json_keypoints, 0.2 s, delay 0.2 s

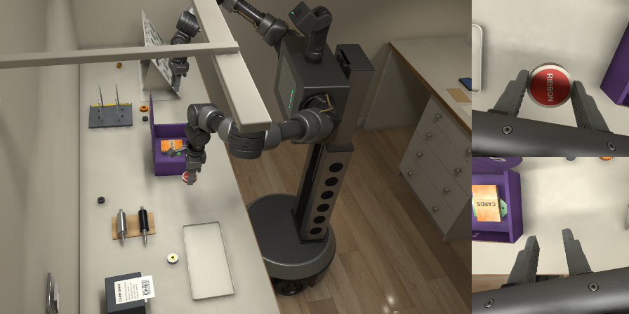R 559 -210 201, 14 11 -98, 24 -97 -7, 31. L 530 257 131, 13 0 -99, 4 -100 1, 53. Base. Camera 611 1418 1341, -15 -71 -69, -99 14 7
{"right": {"points": [542.5, -222.7, 319.2, 553.2, -185.4, 202.8, 565.2, -234.4, 199.2]}, "left": {"points": [514.1, 257.0, 249.5, 531.0, 220.5, 130.7, 528.1, 293.4, 130.3]}, "base": [0.0, 0.0, 0.000]}

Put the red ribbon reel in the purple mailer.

{"right": {"points": [542.3, -222.5, 319.1, 552.9, -185.3, 202.8, 565.0, -234.2, 199.2]}, "left": {"points": [531.9, 140.9, 249.4, 549.1, 107.4, 130.3, 547.3, 177.4, 130.9]}}
